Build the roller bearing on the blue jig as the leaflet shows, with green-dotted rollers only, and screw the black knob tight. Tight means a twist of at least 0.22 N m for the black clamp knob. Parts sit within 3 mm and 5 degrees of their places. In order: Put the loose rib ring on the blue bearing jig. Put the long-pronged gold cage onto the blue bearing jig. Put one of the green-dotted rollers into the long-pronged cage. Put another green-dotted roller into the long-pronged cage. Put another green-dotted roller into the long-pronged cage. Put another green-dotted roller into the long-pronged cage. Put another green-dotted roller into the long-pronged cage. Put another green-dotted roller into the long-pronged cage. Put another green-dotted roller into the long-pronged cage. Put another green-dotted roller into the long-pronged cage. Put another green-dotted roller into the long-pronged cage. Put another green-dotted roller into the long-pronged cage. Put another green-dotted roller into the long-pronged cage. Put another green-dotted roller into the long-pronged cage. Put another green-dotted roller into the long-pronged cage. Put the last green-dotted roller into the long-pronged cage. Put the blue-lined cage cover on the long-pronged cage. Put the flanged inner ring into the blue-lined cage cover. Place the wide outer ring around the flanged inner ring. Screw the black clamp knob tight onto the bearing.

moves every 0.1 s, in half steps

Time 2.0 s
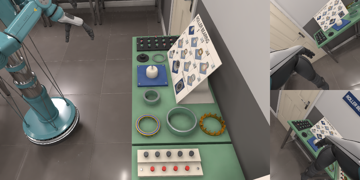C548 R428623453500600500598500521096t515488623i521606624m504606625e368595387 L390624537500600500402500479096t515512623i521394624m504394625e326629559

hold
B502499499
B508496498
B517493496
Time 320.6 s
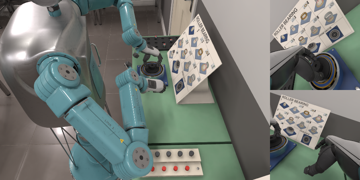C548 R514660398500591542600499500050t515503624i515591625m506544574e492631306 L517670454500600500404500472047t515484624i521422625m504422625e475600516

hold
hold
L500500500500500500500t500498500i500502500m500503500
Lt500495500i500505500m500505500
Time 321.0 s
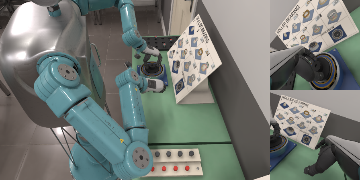C548 R514660399500591542600499500050t515503624i515591625m506544574e492631306 L517671454500600500405500469044t515483624i521424625m504424625e476601514

Lm500505500
Lt500496500i500505500m500505500
Lt500497500i500504500m500505500
Lt500497500i500504500m500505500
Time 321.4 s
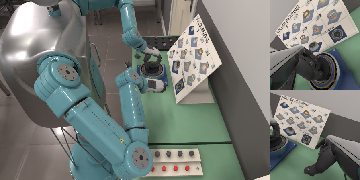C548 R514660398500591542600499500050t515503624i515591625m506544574e492631306 L517671454500600500405500469033t515478624i521430625m504430625e476601514

Lt500497500i500504500m500505500
Lt500496500i500502500m500501500
Lt500494499i500504499m500502499
Lt501480495i499512496m500507497
Lt503470490i499519494m500511496
Lt502477493i499515496m500509497
L499500501500504500500t502476493i499516496m501510497
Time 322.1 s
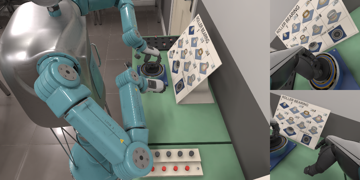C548 R514660398500591542600499500050t515503624i515591625m506544574e492631306 L517671454500600500405500469028t516475624i521432625m504432625e476601514

L500500500500522500500
L500500500500542500500i500516495
L500500500500554500500t501473491i500518494e471476531
L499500499500556500500t498469489i500521493m500510496
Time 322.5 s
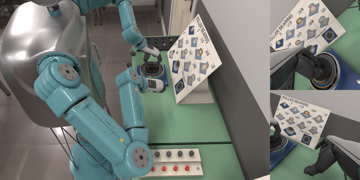C548 R514660399500591542600499500050t515503624i515591625m506544574e492631306 L517671454500600501400500498027t522475624i521432625m504435625e472598519

L500500497500554500500t496466487i499523492m500510496
L499500496499554501500t494466486i500524491
L500500497499552501500t493467487
L500500497497546500500t491468487e487474512
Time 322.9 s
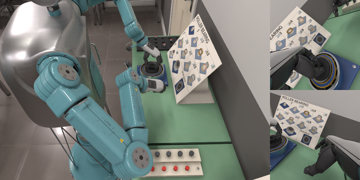C548 R514660399500591542600499500050t515503624i515591625m506544574e492631306 L517671454500600500406500533023t526473623i522433625m502436624e467594523

L500500497499530499500t489469487
Lt486469487
Li498521492m502511495
hold
Lt488470488i498519493m503513495
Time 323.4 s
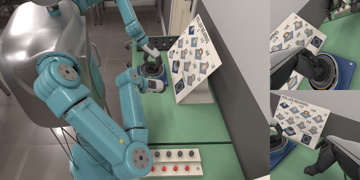C548 R514660398500591542600499500050t515503624i515591625m506544574e492631306 L516671453501600499409501542023t522472624i521435624m503433625e466592524

Lt495485496i500510497m502507498
Lt501500500i501500500m499500500
Lt500501500i500499500m499499500
L502500506t499501500i500498500m499498500
Lt498501500i500498500m500498500
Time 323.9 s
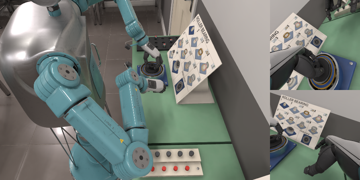C548 R514660398500591542600499500050t515503624i515591625m506544574e492631306 L517671453501600500409501542027t524474624i522433625m502432625e466591524

Lt498502500i500498500m500497500
Lt495509500i499491500m501492500
Lt492511500i499488500m501492500
Lt492509500i499492500m501494500
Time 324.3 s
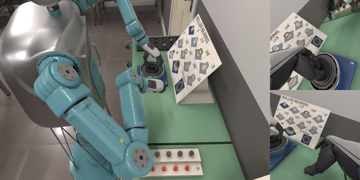C548 R514660399500591542600499500050t515503624i515591625m506544574e492631306 L517671454501600500409501542043t519482624i522424625m503424625e466591524

Lt496503500i500498500m501498500
Lt499499500
Lm501500500
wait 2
L499478501
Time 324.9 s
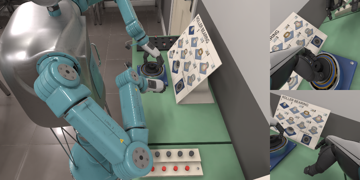C548 R514660398500591542600499500050t515503624i515591625m506544574e492631306 L517671454501600500409501542047t515484624i522422625m504422625e466591524

L496454504t500503500i499497500m500497500
L488442516500502500500t500508500i499492500m500492500
L475442535501504501500
L459450560501506501500
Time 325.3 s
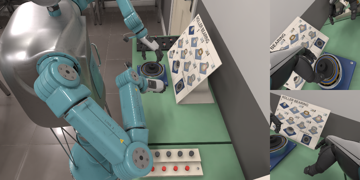C548 R514660398500591542600499500050t515503624i515591625m506544574e492631306 L514660457501600500410500543059t515490624i521415625m504416625e460585528

L448458578500508500500
L442464583499508501500e369504549
L446466577499508501500e372522533
L458474558501506501500e398524521
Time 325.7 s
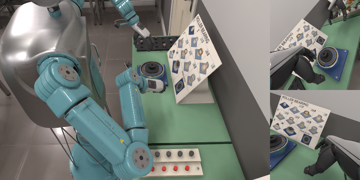C548 R514660398500591542600500500050t515503624i515591625m506544574e492631306 L503652473500600499412501548063t515492624i521414625m504414625e435585538

L472482541501504501500
L484492522
hold
L500500503
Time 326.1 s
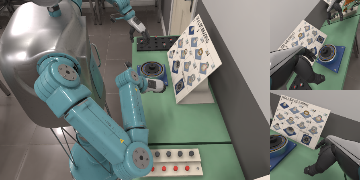C548 R514660398500591542600499500050t515503624i515591625m506544574e492631306 L499649479500600500413500549063t515492624i521414625m504414625e425587539

hold
hold
hold
hold
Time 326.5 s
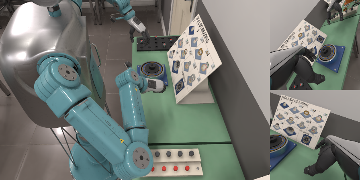C548 R514660398500591542600499500050t515503624i515591625m506544574e492631306 L499649479500600500413500549063t515492624i521414625m504414625e425587539

hold
hold
hold
hold
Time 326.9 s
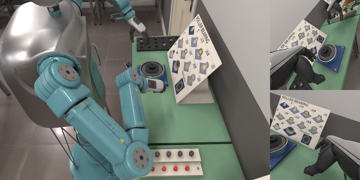C548 R514660398500591542600499500050t515503624i515591625m506544574e492631306 L499649479500600500413500549063t515492624i521414625m504414625e425587539

done
